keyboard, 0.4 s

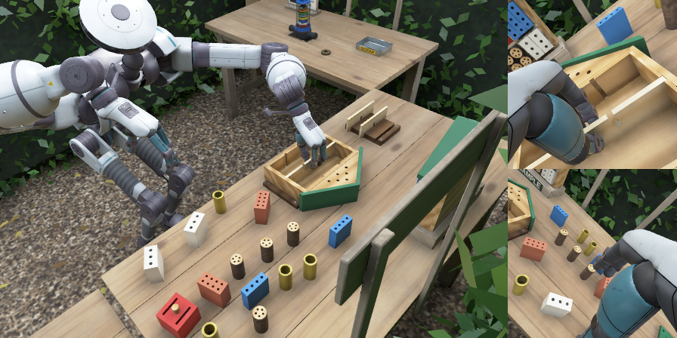R -313 633 760, 0 100 0, 87 0 -49, 119, tips 21 -14 152, 30 130 154, 6 130 155. L 130 881 977, 4 100 -3, -63 5 78, 6, tips 22 -44 153, 30 -71 154, 6 -70 155. Camera 940, -5 68 73, 100 7 0

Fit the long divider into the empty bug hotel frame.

L> r5 z8 thumb 0 6 0 index 0 -6 0 middle 0 -6 0
